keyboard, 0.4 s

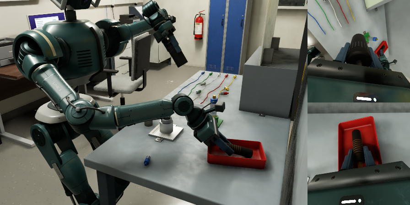R 231 461 732, 72 69 -9, -14 1 -99, 27. L 90 242 1161, 50 82 -27, 34 -48 -81, 49. Base. Camera 494, 0 38 92, 100 1 0

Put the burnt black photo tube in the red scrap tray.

R> a5 f13 w1 j2 x2 L> x14
